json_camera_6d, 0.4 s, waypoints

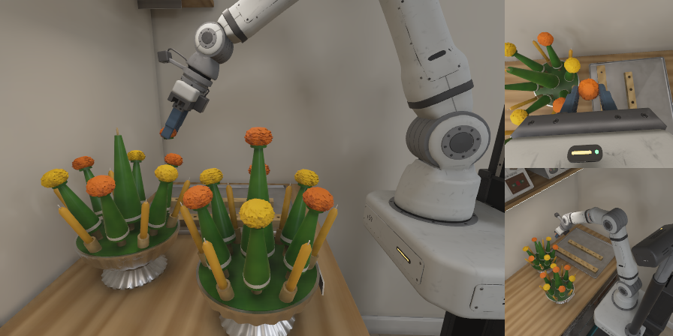R -197 -88 615, -51 83 24, 2 -27 96, 37. Base. Camera 1156, 0 -96 -26
{"arm": {"position": [-0.197, -0.088, 0.615], "rotation": [-0.861, -0.495, -0.120, 0.019, -0.267, 0.963], "gripper": 0.037}, "base": [0.000, 0.000, 0.000]}

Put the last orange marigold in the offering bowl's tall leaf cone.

{"arm": {"position": [-0.238, -0.129, 0.482], "rotation": [-0.862, -0.497, -0.096, 0.047, -0.267, 0.963], "gripper": 0.035}, "base": [0.000, 0.000, 0.000]}
